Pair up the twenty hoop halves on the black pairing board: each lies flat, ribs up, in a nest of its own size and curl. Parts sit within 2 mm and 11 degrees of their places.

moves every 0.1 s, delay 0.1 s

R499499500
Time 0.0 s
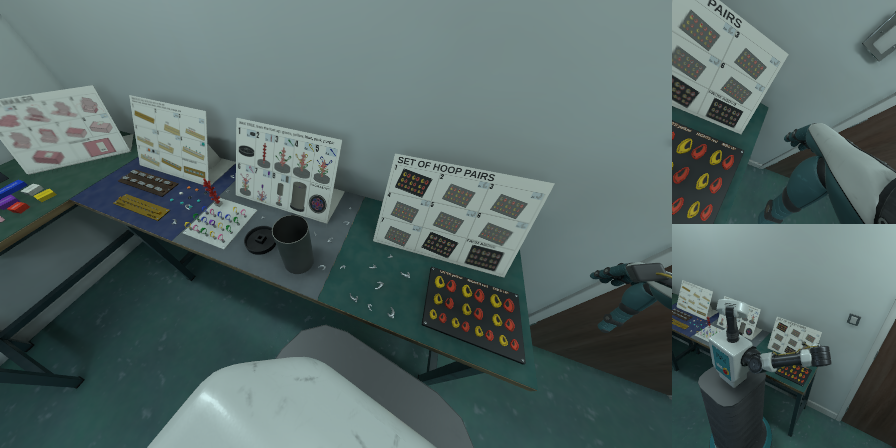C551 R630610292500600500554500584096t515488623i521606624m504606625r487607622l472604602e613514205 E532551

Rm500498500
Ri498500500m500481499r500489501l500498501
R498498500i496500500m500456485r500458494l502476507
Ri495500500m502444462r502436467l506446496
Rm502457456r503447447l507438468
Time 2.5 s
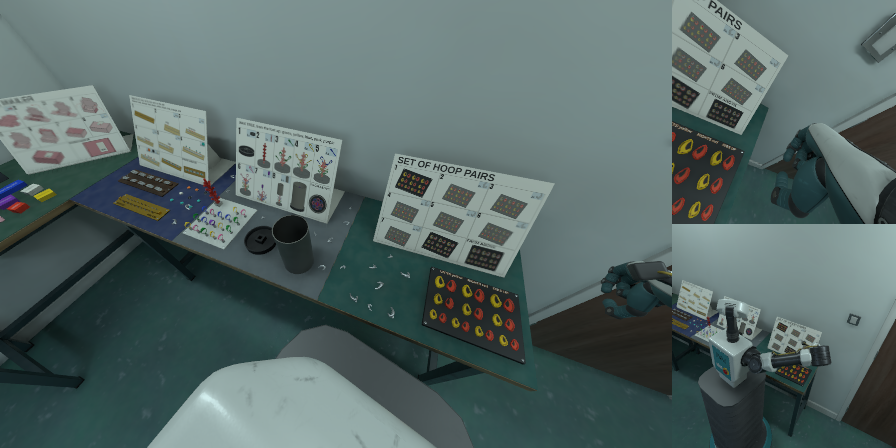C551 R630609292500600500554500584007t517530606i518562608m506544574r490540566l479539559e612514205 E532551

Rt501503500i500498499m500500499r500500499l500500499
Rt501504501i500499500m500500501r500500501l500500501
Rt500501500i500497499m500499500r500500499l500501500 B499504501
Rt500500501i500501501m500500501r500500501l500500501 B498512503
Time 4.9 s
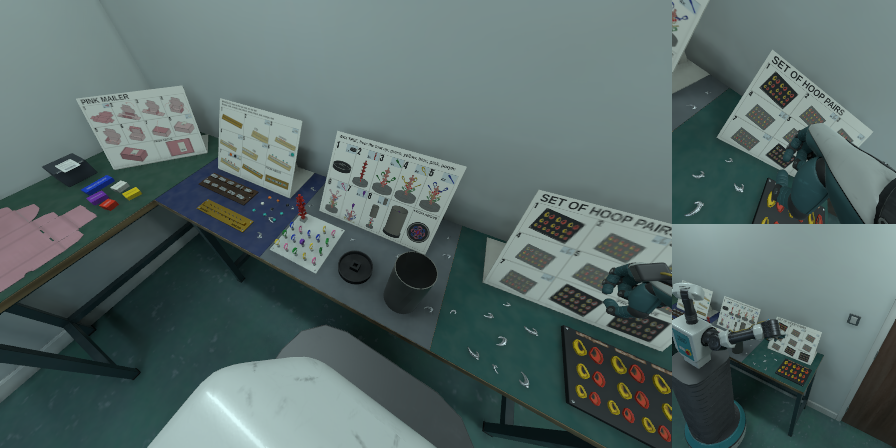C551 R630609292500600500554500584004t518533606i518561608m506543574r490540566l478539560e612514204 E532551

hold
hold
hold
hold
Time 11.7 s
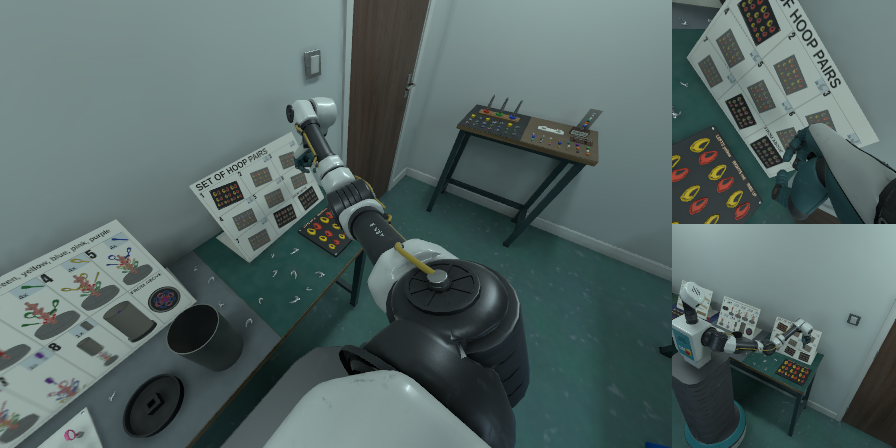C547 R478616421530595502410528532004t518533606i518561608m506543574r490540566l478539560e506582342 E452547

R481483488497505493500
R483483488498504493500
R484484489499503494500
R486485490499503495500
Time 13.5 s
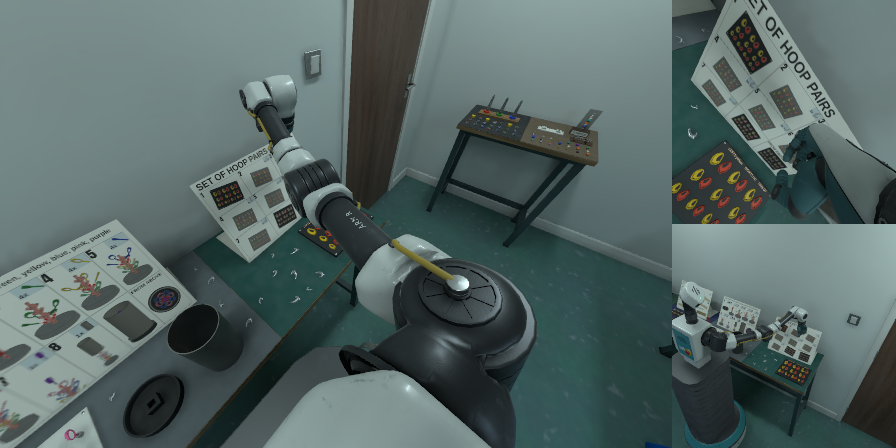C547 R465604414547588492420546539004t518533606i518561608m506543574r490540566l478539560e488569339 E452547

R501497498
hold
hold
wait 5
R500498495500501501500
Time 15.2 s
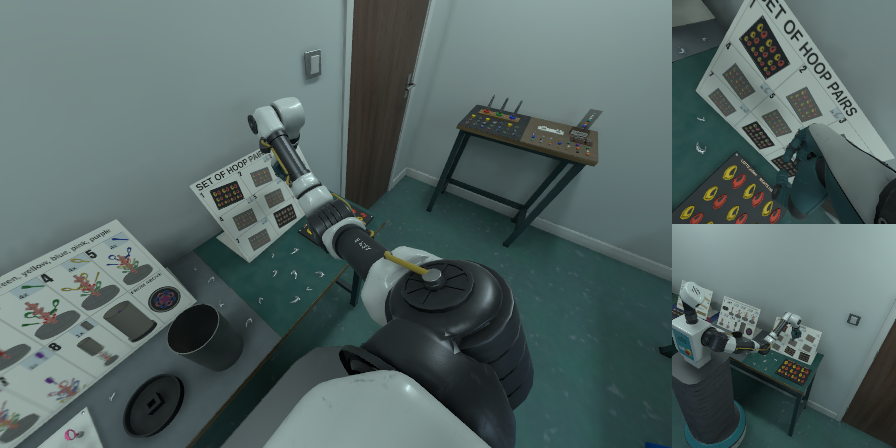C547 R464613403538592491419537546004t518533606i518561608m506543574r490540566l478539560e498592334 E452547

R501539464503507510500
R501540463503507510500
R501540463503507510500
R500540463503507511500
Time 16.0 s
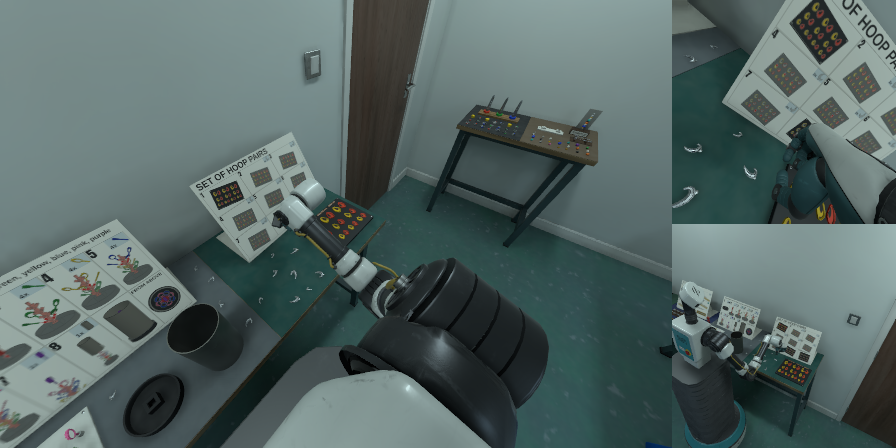C547 R463648374507600497424508564004t518533606i518561608m506543574r490540566l478539560e528624308 E452547

R501526485503504505500
R500516492502502503500
R499509496501501502500
R499503498
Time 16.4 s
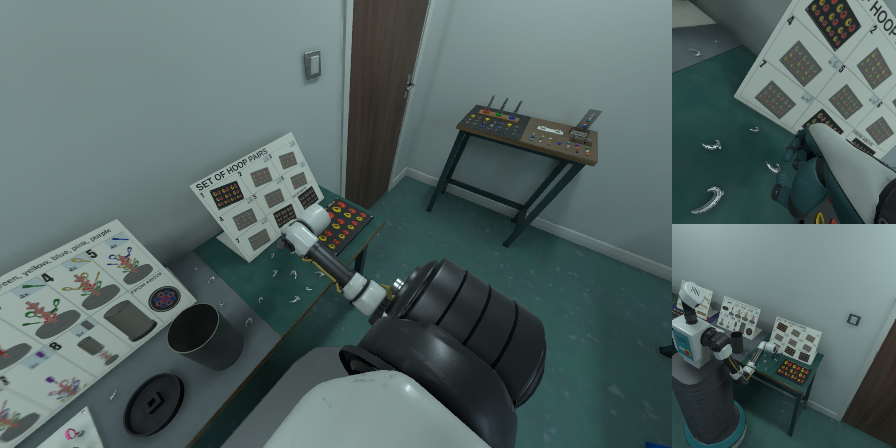C547 R464657369501600500427501568004t518533606i518561608m506543574r490540566l478539560e533629297 E452547

hold
R500499499
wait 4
R499499501
hold
hold
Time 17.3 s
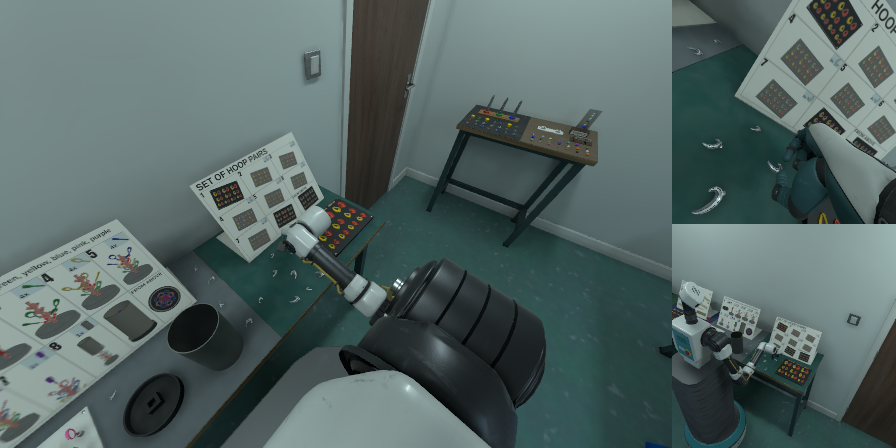C547 R463658369500600500427500568004t518533606i518561608m506543574r490540566l478539560e533629296 E452547

R499498499
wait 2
R499505500500501500500
R498511500500502500500
R497514500
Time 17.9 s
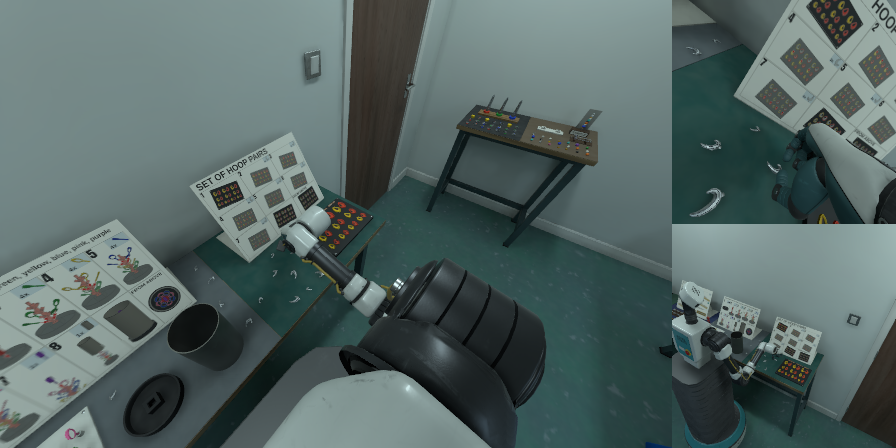C547 R463659370500600500427500569004t518533606i518561608m506543574r490540566l478539560e533629296 E452547

R497513499500501501500
R498510499500501501500
R500508499
R500505500
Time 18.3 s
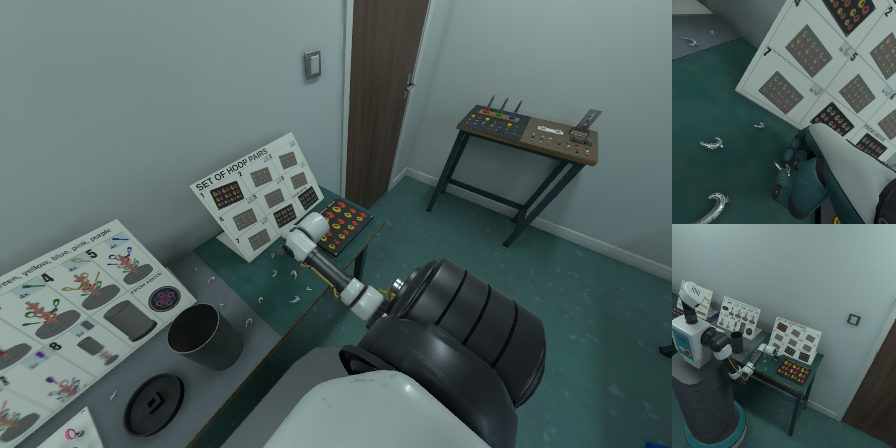C547 R462665370500600500429500570004t518533606i518561608m506543574r490540566l478539560e532630294 E452547

R500503499
hold
hold
Rt500505500i500495500
hold
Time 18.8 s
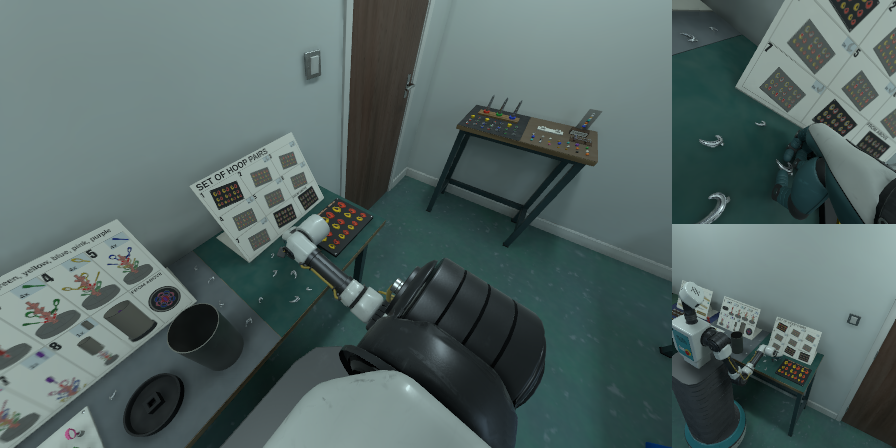C547 R462666370499600500429499570004t518533606i518561608m506543574r490540566l478539560e531630294 E452547

R500500499t500504500
Ri501495500
Ri501495500
Rt500496500i501497500
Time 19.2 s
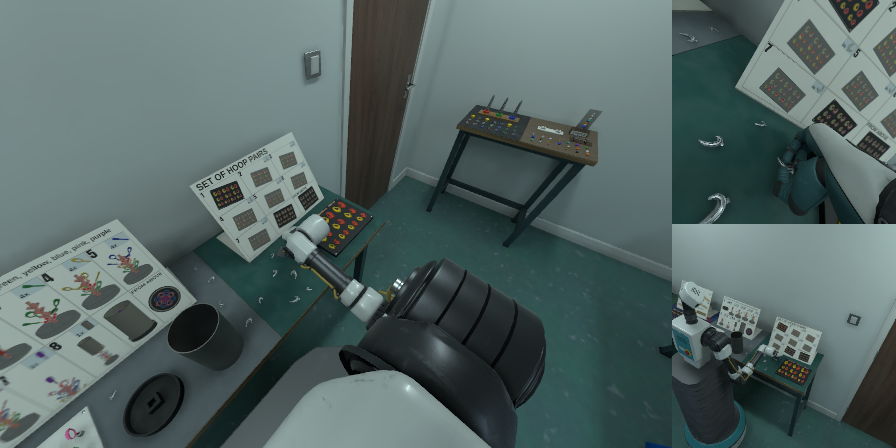C547 R462666370499600500429499570000t518537606i518557608m506543574r490540566l478539560e531630294 E452547

Rt500499499i500499499m500500499r500500499l501500499
Rt500502498i500498498m500500497r500500497l501500497
Rt500504498i500497498
Rm500500497r500500497
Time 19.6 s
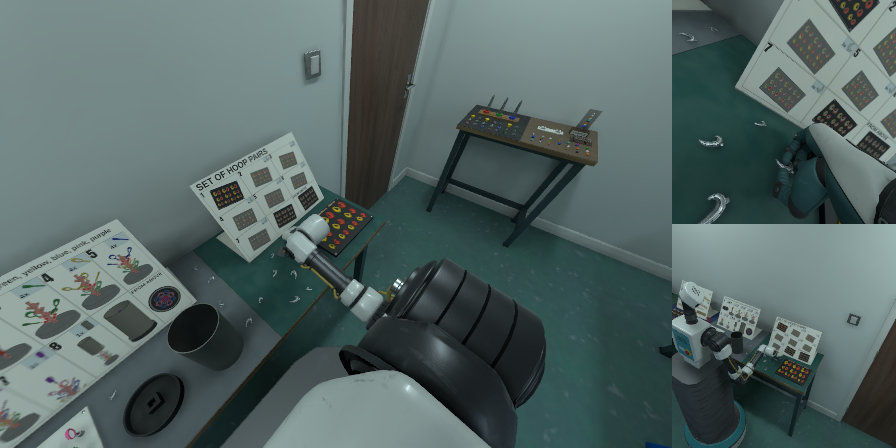C547 R462666370499600500429499570000t518535606i519555608m506544574r490540566l479539559e531630294 E452547

Rm500500497r500500497l500500497
Rm500500497
Rm500500497r500500497
Rm500500497l500501498
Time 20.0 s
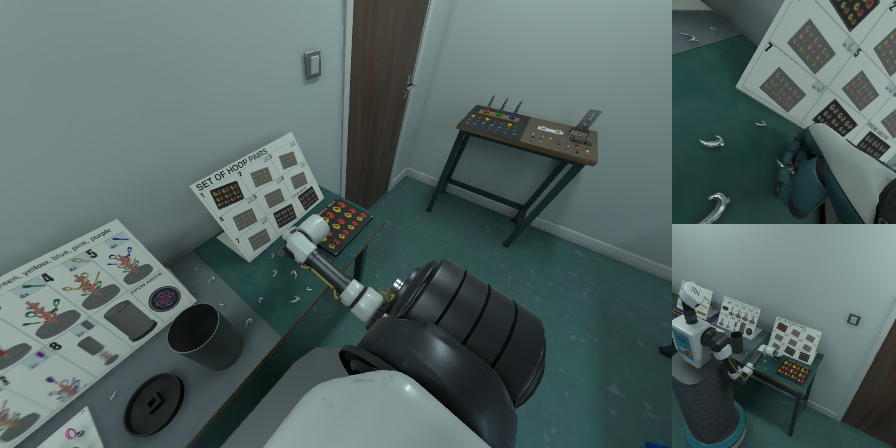C547 R462666370499600500429500570000t518537605i519555607m506544569r490540561l479539555e531630294 E452547

R500498499r500501498
R500496499
R500494499
R499491499t500501500i500498499r500501499l500501500
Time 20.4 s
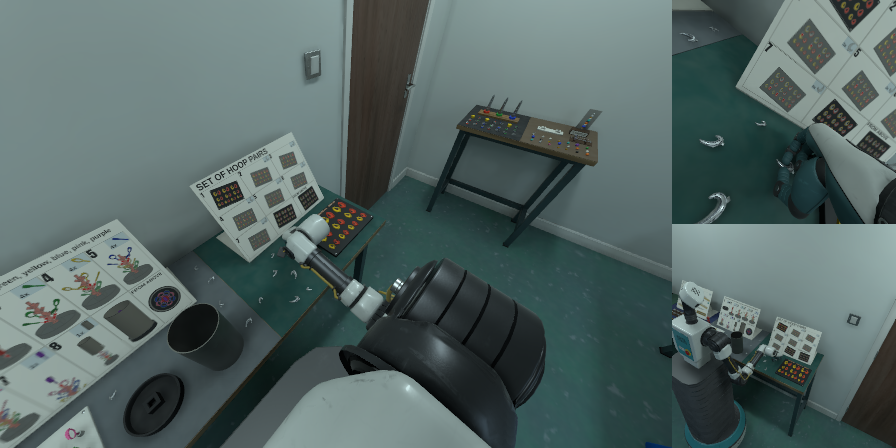C547 R463666370500600500429500570000t518537605i519555607m506544566r490541559l478540553e531630294 E452547

R499489499r500501500
R499488500m500500501l500500501
Rr500500501
R500496499
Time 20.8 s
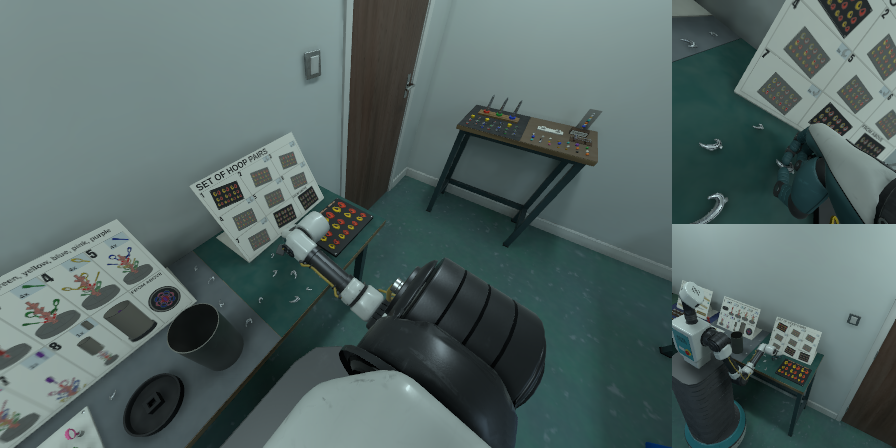C547 R462663370499600500429500570000t518536606i519555608m506544566r490542559l478541553e532630295 E452547

hold
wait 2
R501495502500503500500
R503491505500506500500
R507488510500510500500
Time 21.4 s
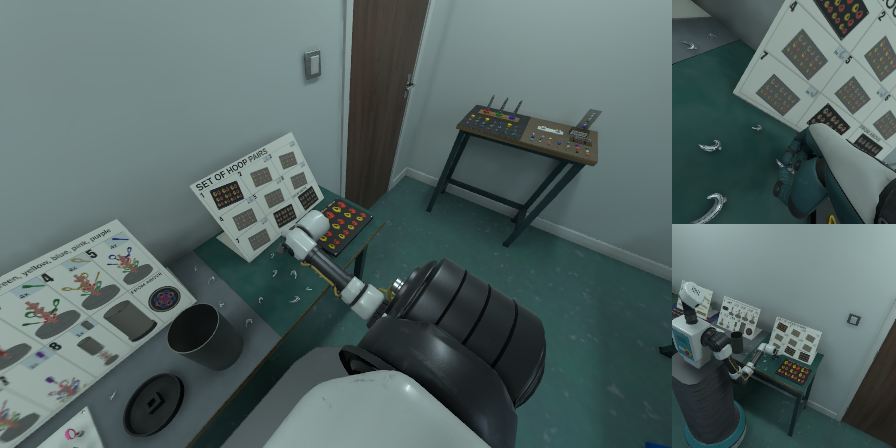C547 R463662370499600500430500571000t518536606i519555608m506544567r490541560l478540554e532630295 E452547

R511489515500513500500
R515491521500517499500
R518492525500519499500
R519494527500520500500
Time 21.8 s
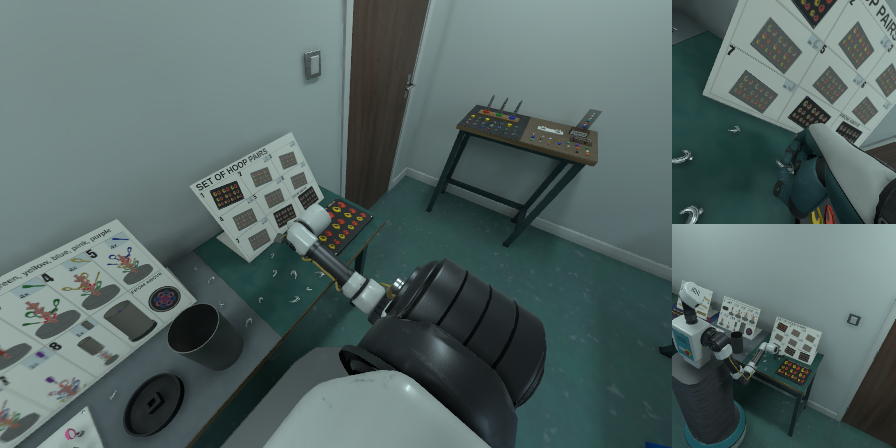C547 R466658375499600500440500580000t518536606i519555608m506544567r490541560l478540554e533628298 E452547

R519494527501521500500
R519495527501521499500
R519495526500520499500
R519495527500520500500
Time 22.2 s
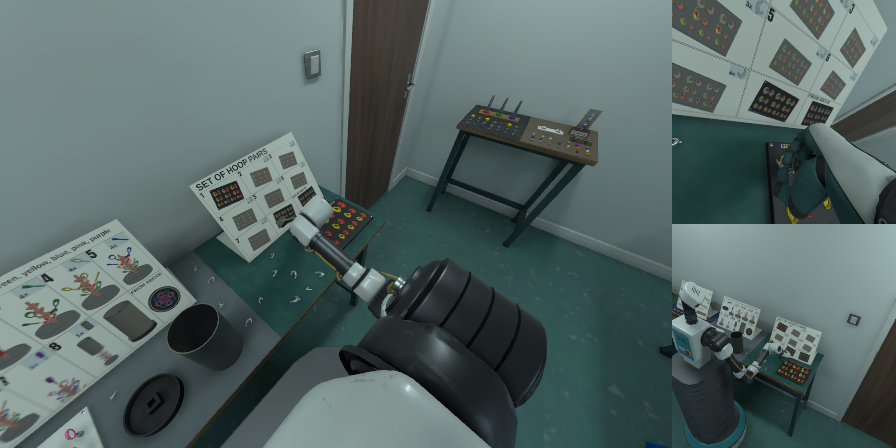C547 R475656388500600500469500595000t518536606i519555608m506544567r490541560l478540554e533626304 E452547

R520495527500521500500
R520495527501521499500
R519495527501520499500
R519495527500520499500
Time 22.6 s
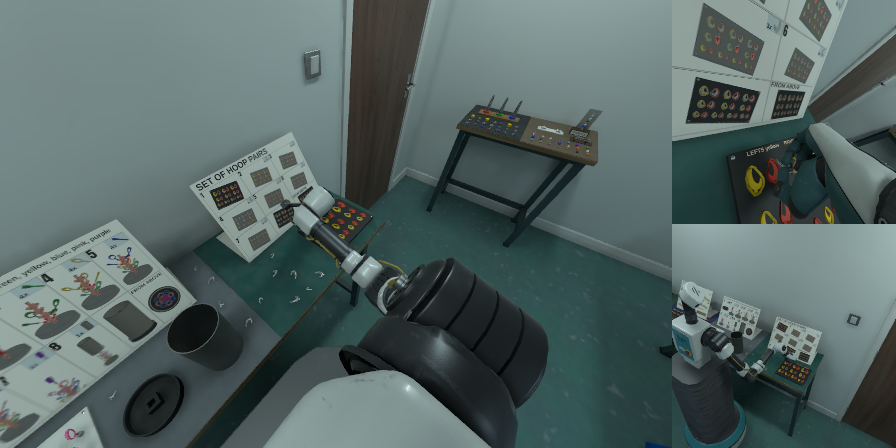C547 R483655399499600499497501600000t518536606i519555608m506544567r490541560l478540554e531622310 E452547

R519494526500520500500
R519495526501521500500
R520497526501521500500
R519499526500519499500
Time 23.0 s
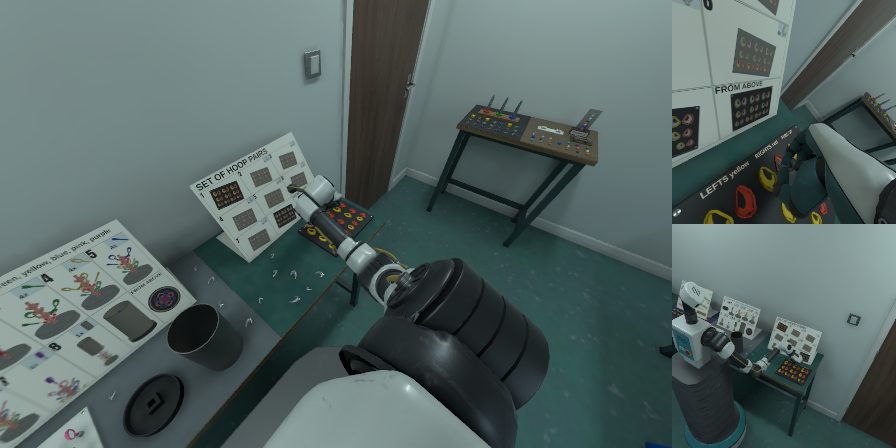C547 R491654410499600499526501597000t518536606i519555608m506544567r490541560l478540554e526618317 E452547

R517501524500518499500
R512504517501515499500
R509506510501511500500i501497498
R505506504501507500500t500502500i501496498
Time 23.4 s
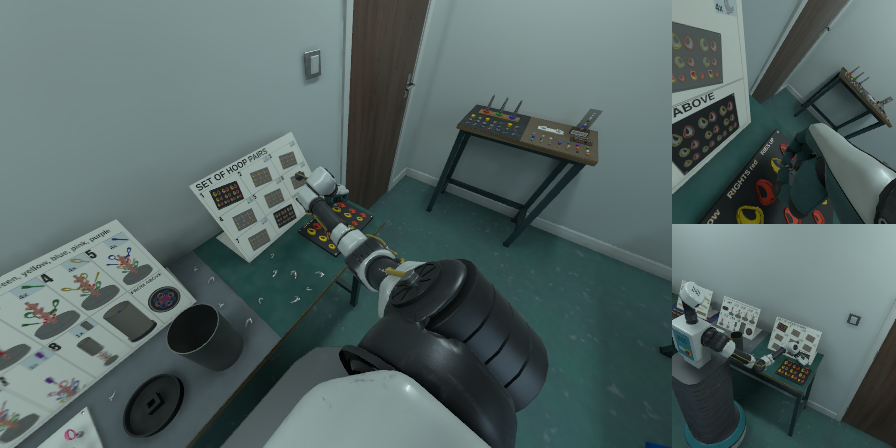C547 R497655419500600499547501588000t518536606i519555608m506544567r490541560l478540554e519612324 E452547

R503503502501504500500t500501500i501497499
hold
Rm500500501
Rr500500501
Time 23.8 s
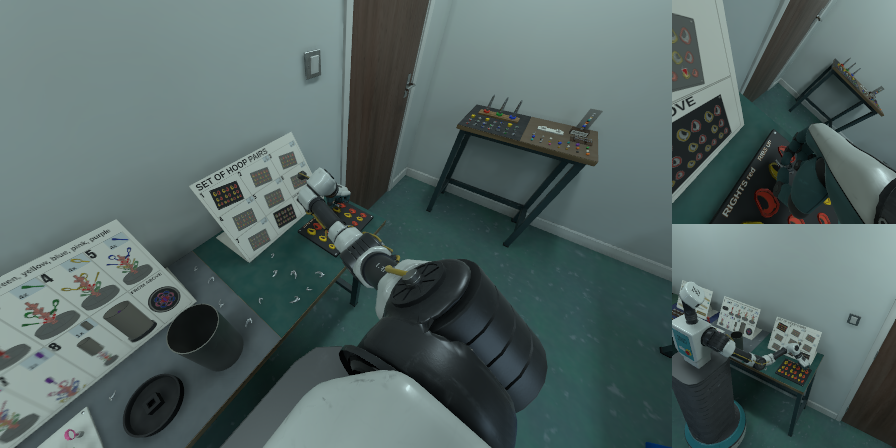C547 R499657422500600500555500583000t518536606i519555608m506544567r490541560l478540554e516610325 E452547

hold
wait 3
R500497497
hold
hold
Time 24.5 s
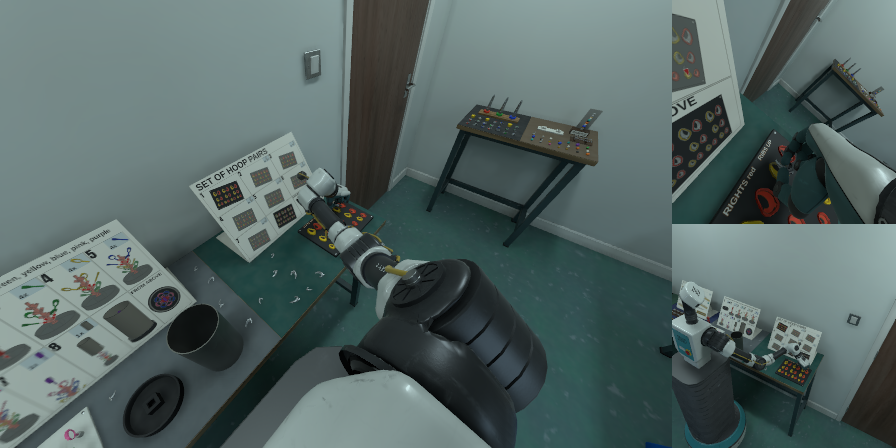C547 R499657421500600500555500583000t518536606i519555608m506544568r490541561l478540554e517611325 E452547

hold
R502502498500502500500
R503507497499504500500
R503508496499504500500
R502507497500503500500
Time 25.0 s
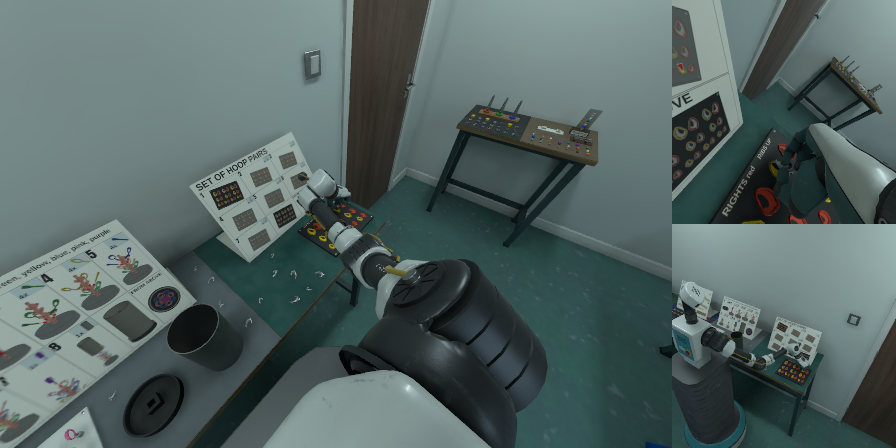C547 R500659421500600500557500582000t518536606i519555608m506544568r490541561l478540554e516611325 E452547

R502505497
R501503498
R500501498
hold
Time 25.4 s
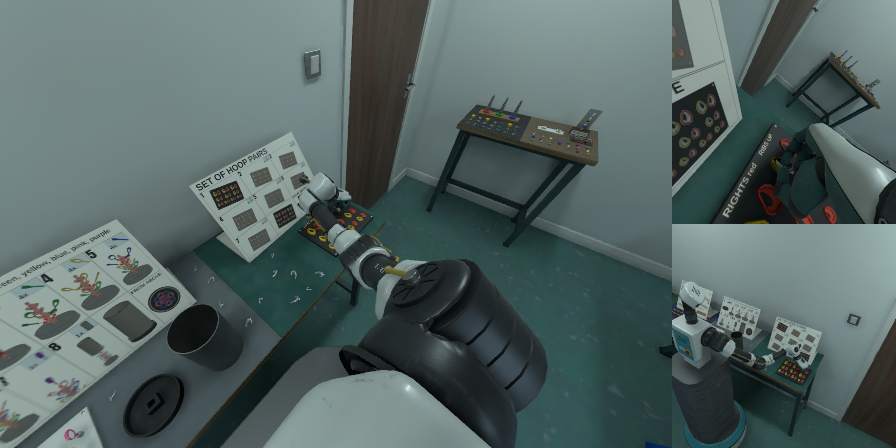C547 R500662420500600499559501580000t518536606i519555608m506544568r490541561l478540554e516611325 E452547

hold
hold
Rt500501500i500499499
Rt500499500i500499500
Rt500498500i500502500
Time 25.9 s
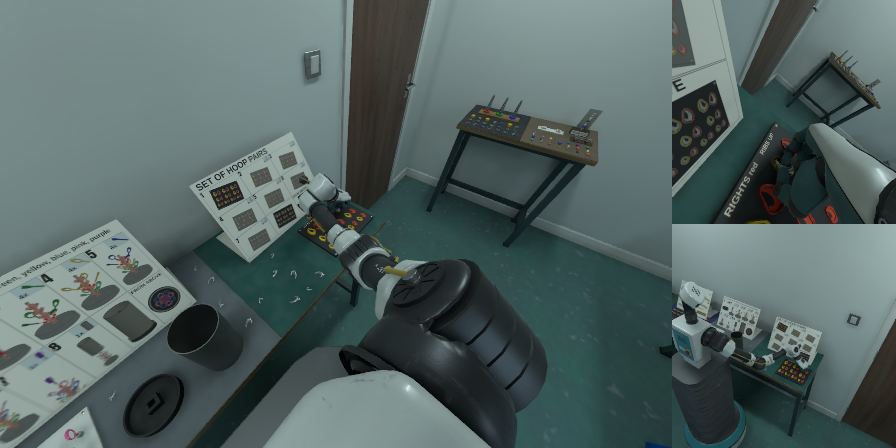C547 R500662420500600499559501580000t518536606i519555608m506544568r490541561l478540554e515611324 E452547

Rt500495501i500504500
hold
Rt500499500i499505500m500500502r500500502l500500502
R501498499i499505500
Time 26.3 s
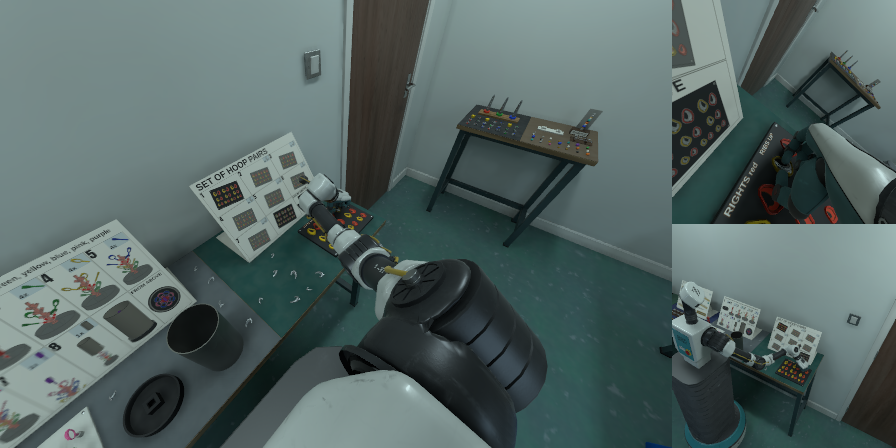C547 R500662420500600500559501580004t517532607i519558607m506544568r490541561l478540554e515611325 E452547

Ri499504500
Ri499503501
hold
hold
R500496498
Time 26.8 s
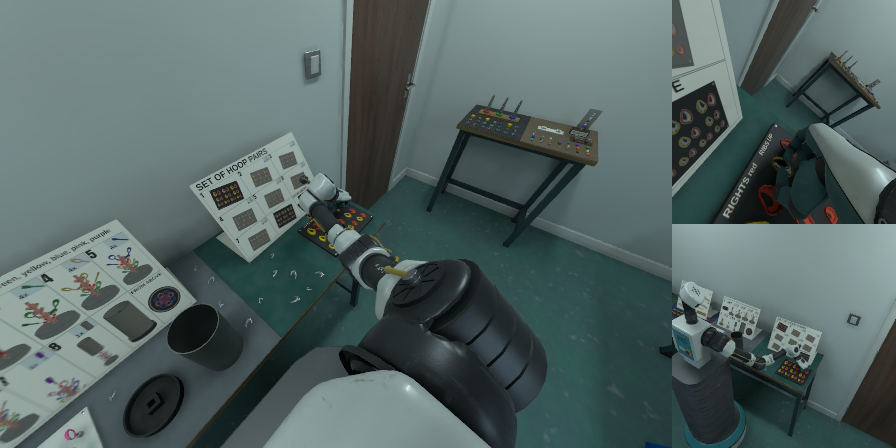C547 R500662421500600500559501580004t517533606i518562608m506544570r490541562l478540556e516611325 E452547

R500493498i500501500
R500488499i500499500m500500501r500499501l501499500
R500485499m500500503l500500501
R497485496500497500500m500500503r500500502l500500502
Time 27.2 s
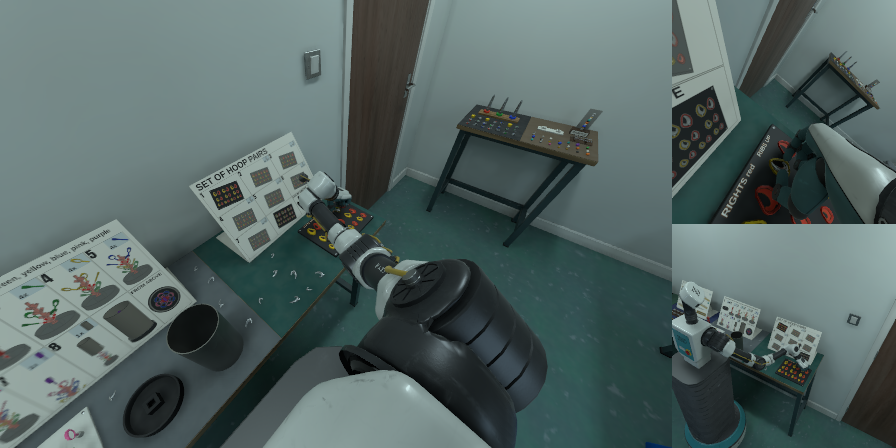C547 R500660420500600500559501580005t517533606i518563608m506544570r490541563l478540556e516611325 E452547

R494488492500492500500r500500502l500500502
R489490487500488500500m500500502r500500502
R485491483500484500500
R482493480500482500500l501500501
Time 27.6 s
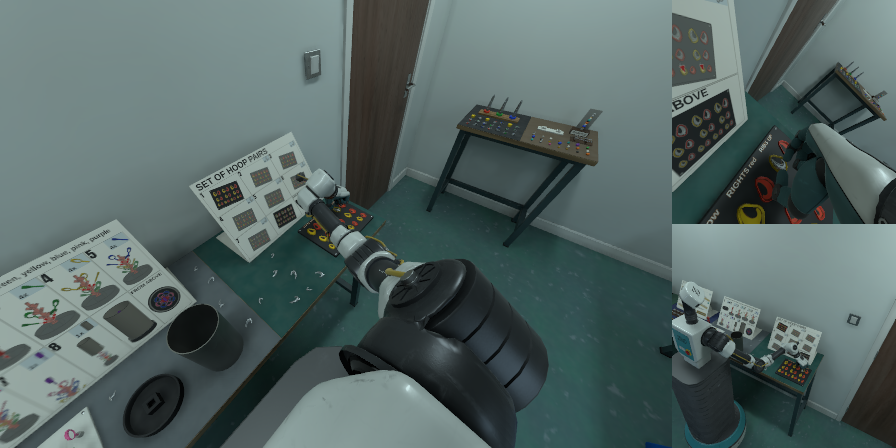C547 R497655417500600500549500587004t518533606i518562608m506543573r490541565l478540558e519613323 E452547

R481495479500481500500r500500501
R480496478500481500500
R479496478500480500500l500499501
R479497478500480500500
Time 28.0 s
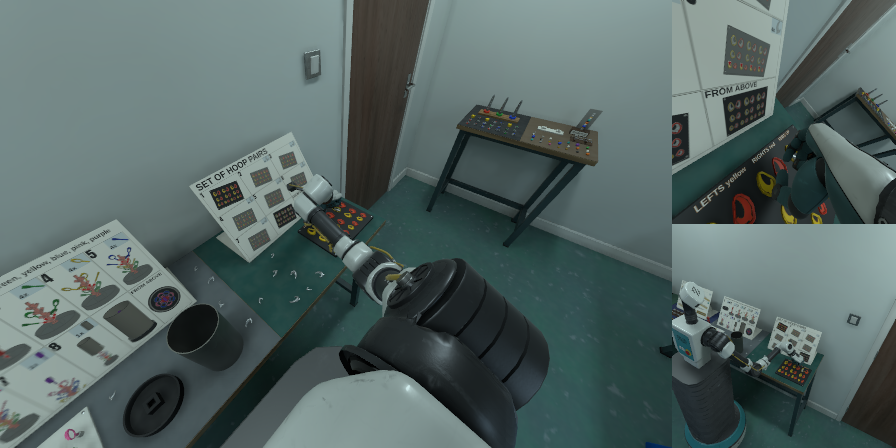C547 R489654409500600500525500597004t518533606i518562608m506543574r490541566l479540559e524618317 E452547

R479497478500480501500
R480498478500481501500
R479498478500481500500
R479498478499480500500
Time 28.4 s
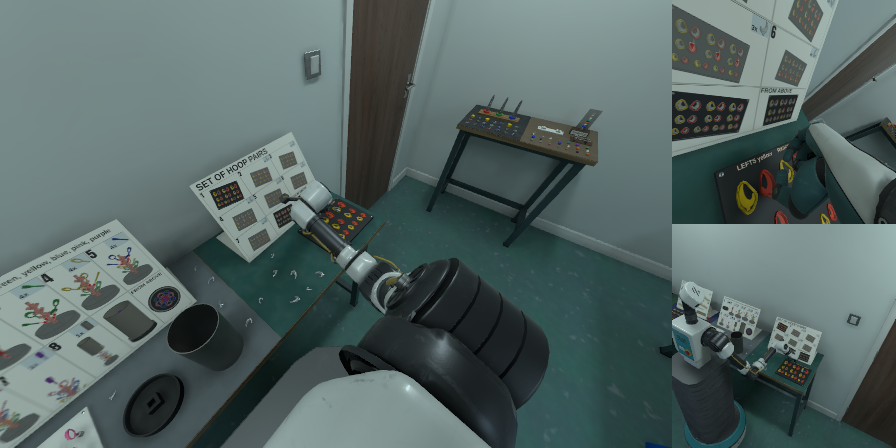C547 R481654401500600500497500600004t518533606i518562608m506543574r490541566l479539560e527621312 E452547

R479498478499480500500
R480497479500481501500
R480498478500481501500
R479497478500480500500
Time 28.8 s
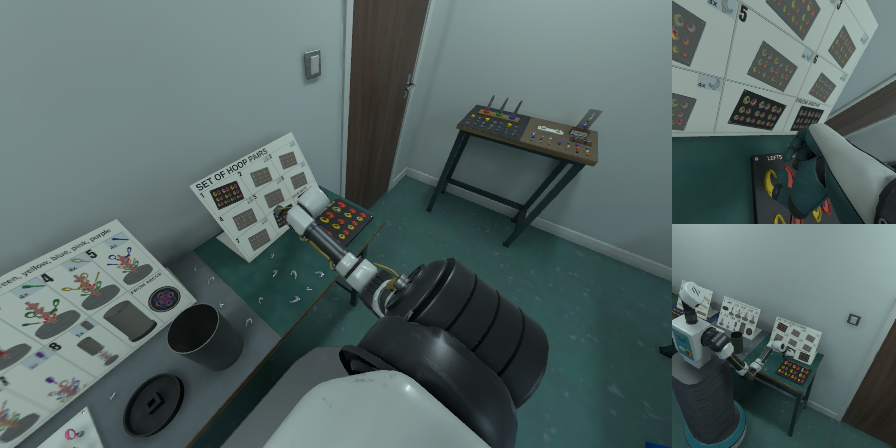C547 R474653394500600500473500596004t518533606i518562608m506543574r490541566l479539560e528624308 E452547

R479497478500480500500
R479498478500481500500
R480499478499481501500
R480498479499481501500
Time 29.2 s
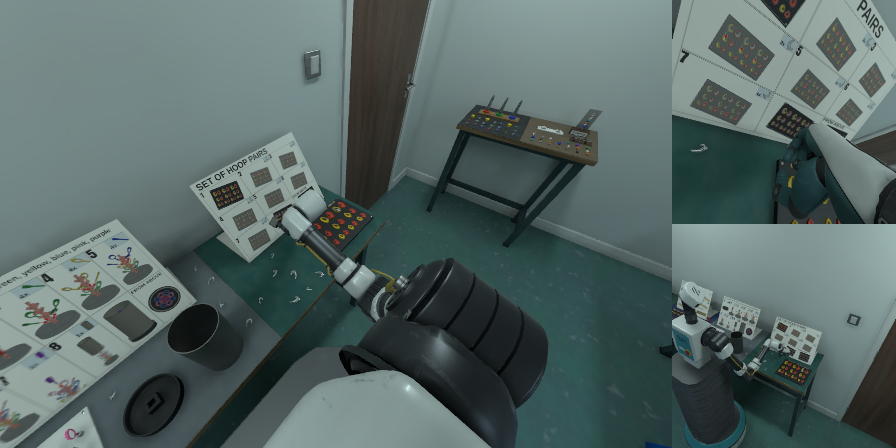C547 R464653384500600500445500584004t518533606i518562608m506543574r490541566l479539560e527626305 E452547

R479497479500480500500
R479498478500480500500
R479499478500480500500
R479500478500481501500
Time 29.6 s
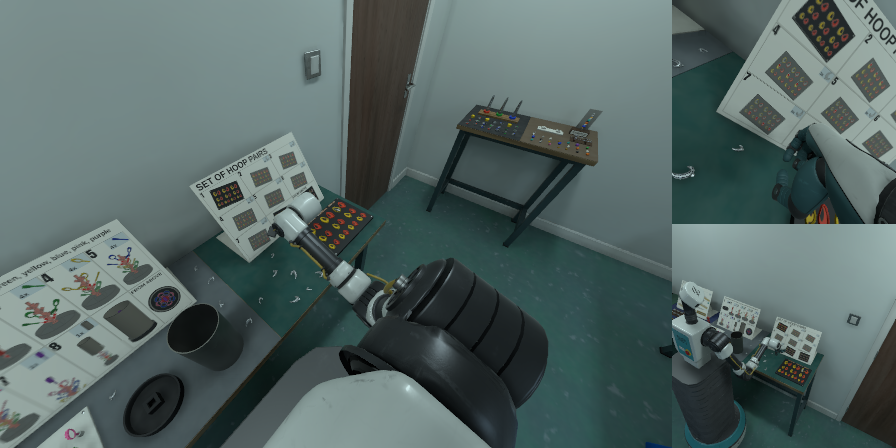C547 R457653377501600500426500568004t518533606i518562608m506543574r490541566l479539560e524627303 E452547

R479500479500481501500
R481502480499482500500
R483504482499483500500
R487506486500486500500
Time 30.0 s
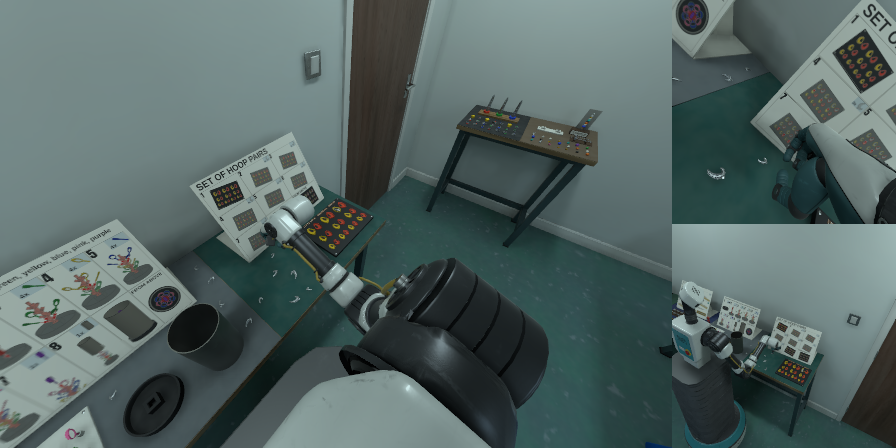C547 R448654368500600500410500543004t518533606i518562608m506543574r490541566l479539560e519628301 E452547

R491508490500489500500
R495506494500493500500
R498503497500496501500
R499500498
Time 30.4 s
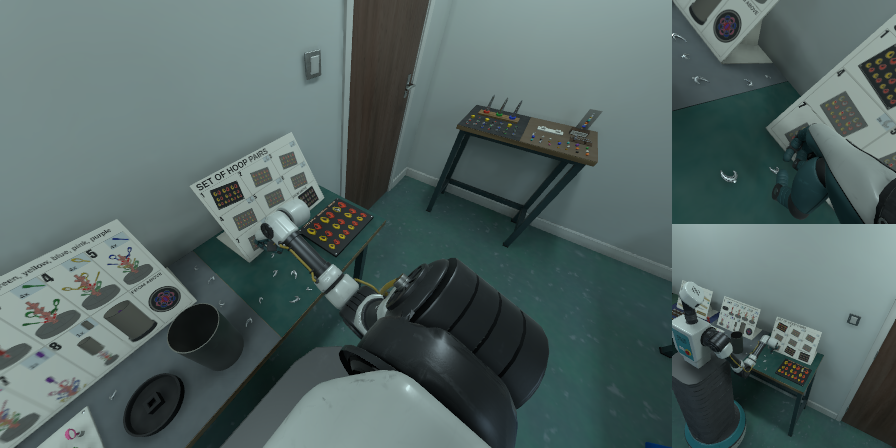C547 R445657365500600500405500530004t518533606i518562608m506543574r490541566l479539560e517628300 E452547

R500499498500499500500
hold
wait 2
R499505500500502500500
R499512500500503500500
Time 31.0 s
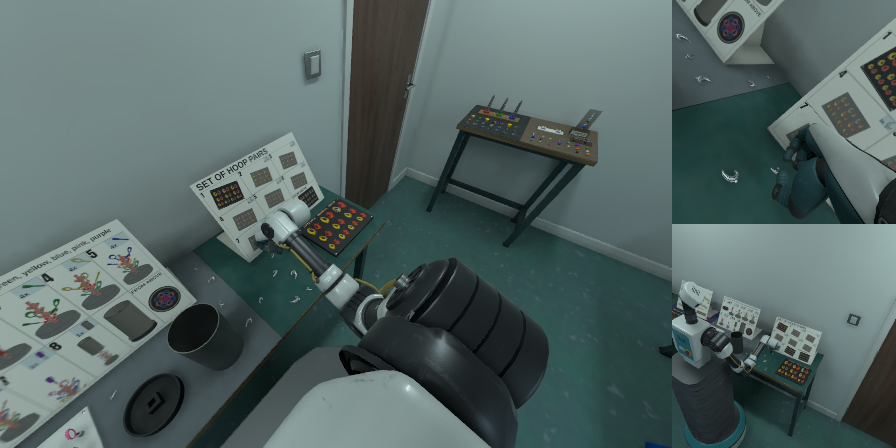C547 R445658364500600500404500529004t517533606i518562608m506543574r490541566l479539560e517628300 E452547

R498515500500504500500
R498513500501503500500
R499510499501502500500
R500508499
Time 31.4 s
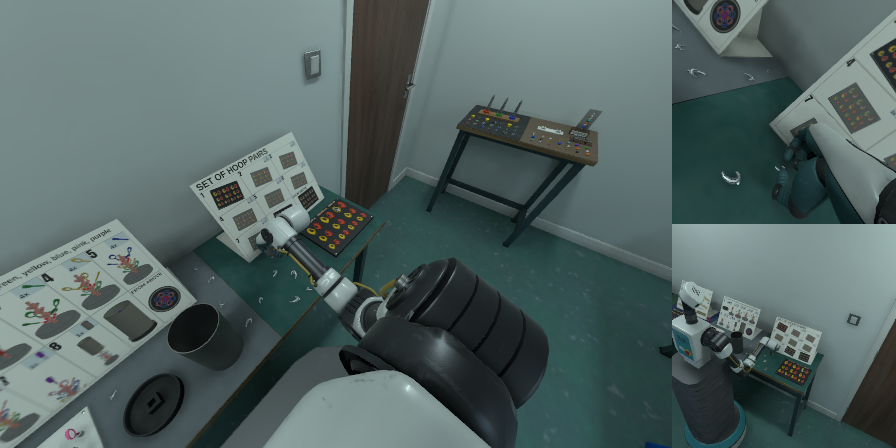C547 R444663365500600500406500533004t518533606i518562608m506543574r490541566l479539560e516628298 E452547

R500505499
R500503499
hold
Ri500499500
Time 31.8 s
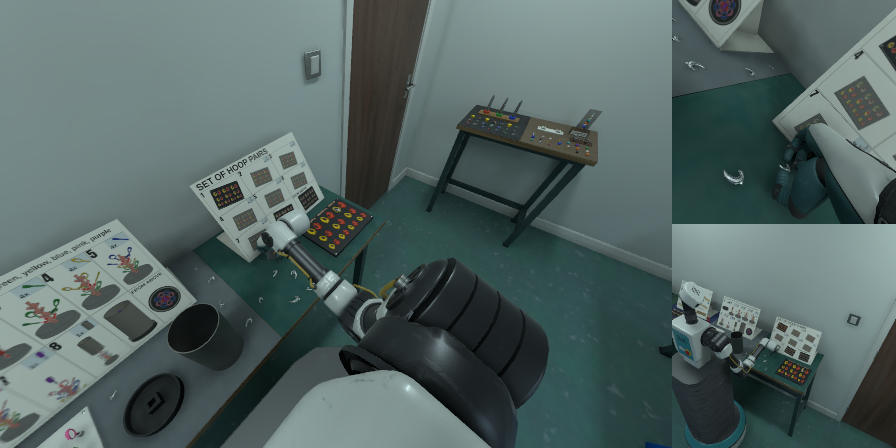C547 R444666365500600500406500534004t518533606i518562608m506543574r490541566l479539560e516629297 E452547

Ri500499500
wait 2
Rt500504500i501495500
hold
Ri501495500
Rt500502500i500495500
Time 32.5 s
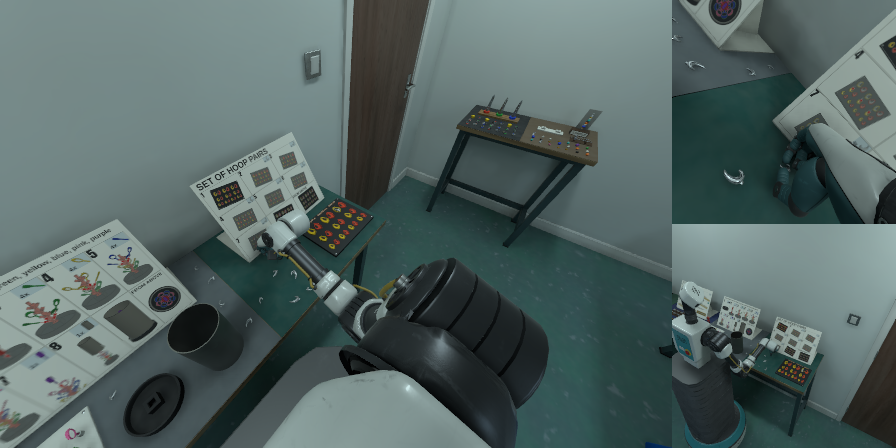C547 R444666365500600500406500534000t518537606i519558608m506543574r490541566l479539560e516629297 E452547

Ri500495500
Rt500501500i500495500
Rt500502500
Rt500504500
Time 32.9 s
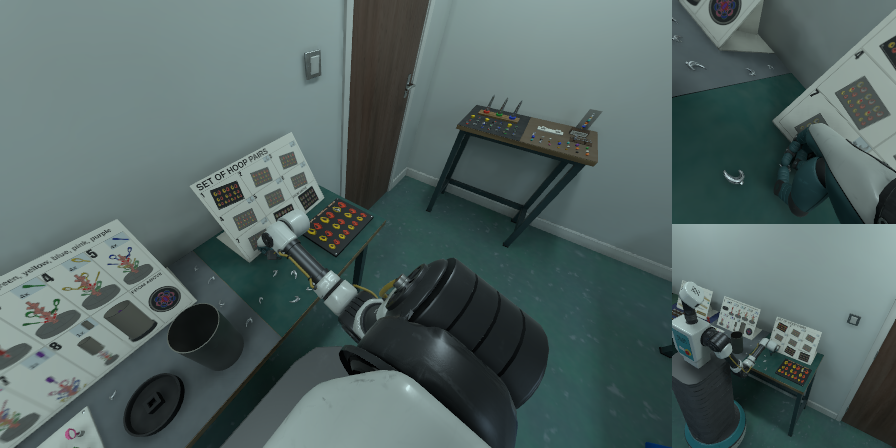C547 R444666365500600500406500534000t518538606i519553608m506543574r490541566l479539560e516629297 E452547

Rt500501499i500498499
Rt500503498i501496498m500500497r500500497l500501498
Rl501500497
Ri501495498m500500497
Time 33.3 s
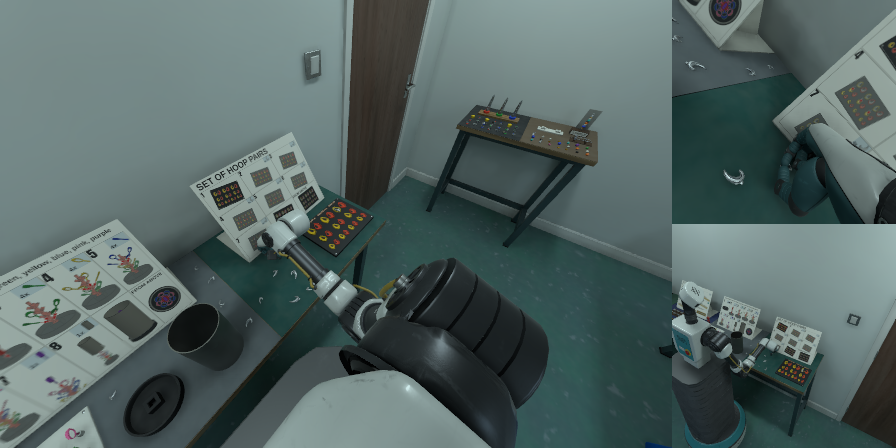C547 R444666365500600500406500534000t517539606i519553608m506543573r490541566l479539560e516629297 E452547

Rm500500497r500500497l501500497
Rm500500497
Rm500500497r500500497l500500498
Rm500500497r500500497l500501498
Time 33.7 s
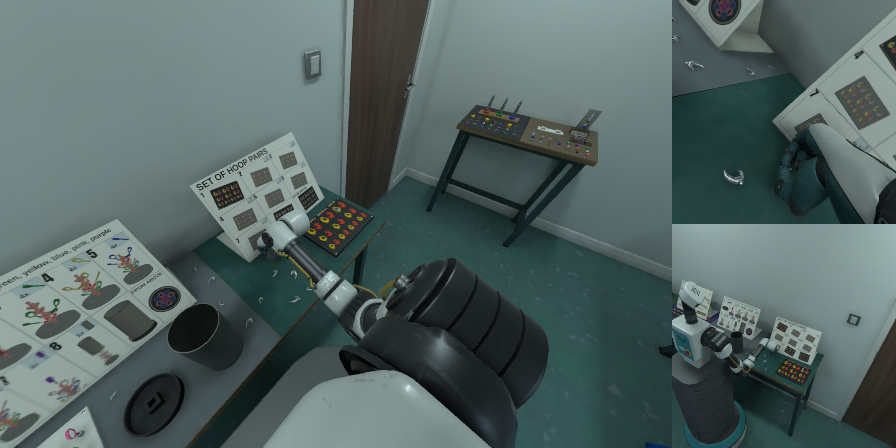C547 R444666365500600500406500534000t517539606i519552608m507544569r491540561l479539556e516629297 E452547

R500498499
R500496499
R500493499m500501499r499501499l500501499
R499491499
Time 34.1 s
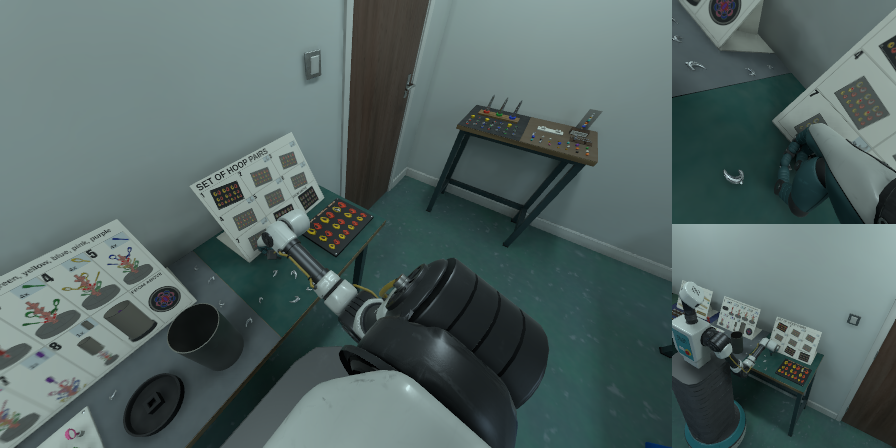C547 R444666365500600500406500534000t517538607i519552609m507544566r491540559l479540554e516629297 E452547

R499489499
R500488499
hold
R500496499
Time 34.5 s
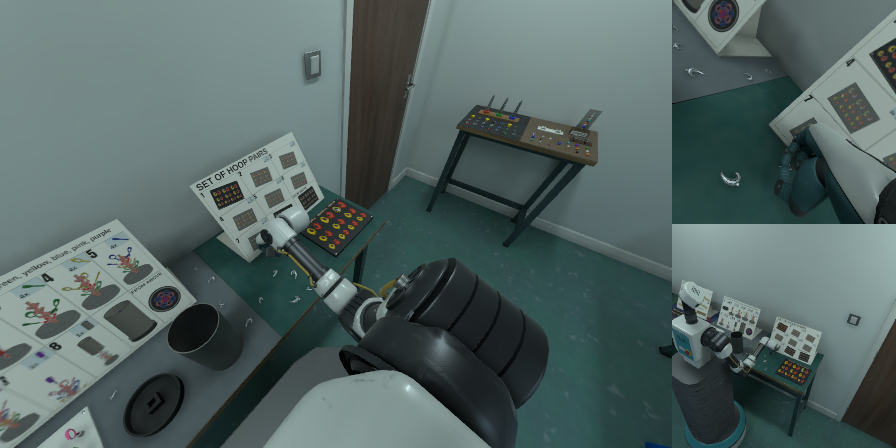C547 R444662365500600500406500534000t517538607i519552609m507544566r490541559l478541553e516628298 E452547

hold
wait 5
R501496500500503500500
R504494501500506500500
R509491503500510500500
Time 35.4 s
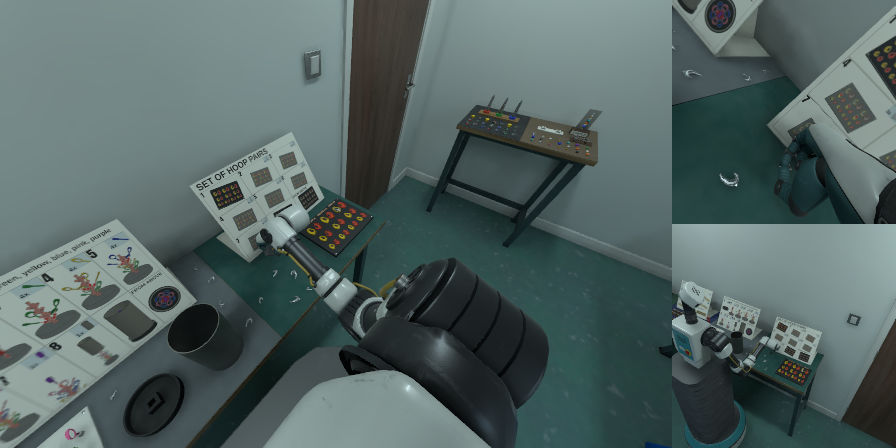C547 R444661365500600500407500536000t517538607i519552609m507544566r490541559l478541553e516628298 E452547

R513490505500513500500
R517491507500517500500
R520493508500519500500
R522494509500520500500
